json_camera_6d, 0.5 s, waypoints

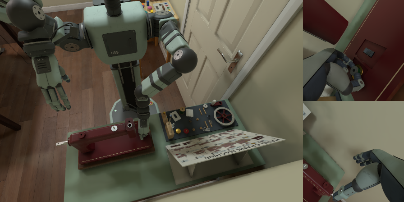R -248 -25 453, 0 53 85, 24 82 -51, 81, tips 13 -10 103, 18 89 104, 3 90 105, -11 90 102. L -49 175 833, 0 53 85, -5 -84 53, 8, tips 14 -25 90, 15 -52 91, 5 -38 54, -8 -36 48. Base. Camera 849, 0 -53 -85
{"right": {"position": [-0.248, -0.025, 0.453], "rotation": [0.971, -0.202, 0.125, 0.238, 0.824, -0.515], "gripper": 0.081, "thumb": [0.013, -0.010, 0.103], "index": [0.018, 0.089, 0.104], "middle": [0.003, 0.090, 0.105], "ring": [-0.011, 0.090, 0.102]}, "left": {"position": [-0.049, 0.175, 0.833], "rotation": [-0.999, 0.044, -0.031, -0.054, -0.844, 0.533], "gripper": 0.008, "thumb": [0.014, -0.025, 0.090], "index": [0.015, -0.052, 0.091], "middle": [0.005, -0.038, 0.054], "ring": [-0.008, -0.036, 0.048]}, "base": [0.000, 0.000, 0.000]}

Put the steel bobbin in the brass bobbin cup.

{"right": {"position": [-0.248, -0.024, 0.453], "rotation": [0.971, -0.202, 0.125, 0.238, 0.824, -0.514], "gripper": 0.081, "thumb": [0.013, -0.010, 0.103], "index": [0.018, 0.089, 0.104], "middle": [0.003, 0.090, 0.105], "ring": [-0.011, 0.090, 0.102]}, "left": {"position": [-0.047, 0.174, 0.834], "rotation": [-0.999, 0.044, -0.031, -0.054, -0.844, 0.533], "gripper": 0.000, "thumb": [0.014, -0.027, 0.090], "index": [0.016, -0.047, 0.089], "middle": [0.005, -0.037, 0.055], "ring": [-0.008, -0.035, 0.049]}, "base": [0.000, 0.000, 0.000]}
